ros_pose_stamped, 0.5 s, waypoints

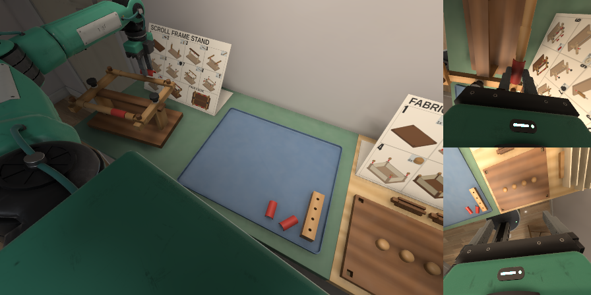R 462 -319 388, 0 0 -100, 0 -100 0, 110. L 514 704 208, -2 1 -100, 95 30 -1, 25. Base. Head 37 53. Camera 114 46 650, 48 36 -80, 60 -80 0
right_pose: {position: {x: 0.4617, y: -0.3185, z: 0.3878}, orientation: {x: 1.000, y: 0.000, z: -0.001, w: 0.000}}
right_gripper: {position: 0.1100}
left_pose: {position: {x: 0.5137, y: 0.7043, z: 0.2076}, orientation: {x: -0.591, y: -0.806, z: 0.000, w: 0.011}}
left_gripper: {position: 0.0250}
base: {forward: 0.0000, left: 0.0000, turn_left: 0.000}
head: {pan: 0.639, tilt: 0.921}

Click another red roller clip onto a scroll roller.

right_pose: {position: {x: 0.4617, y: -0.3188, z: 0.3878}, orientation: {x: 1.000, y: 0.000, z: -0.001, w: 0.000}}
left_pose: {position: {x: 0.5141, y: 0.7014, z: 0.2052}, orientation: {x: -0.591, y: -0.807, z: -0.001, w: 0.011}}
left_gripper: {position: 0.0014}
head: {pan: 0.636, tilt: 0.921}
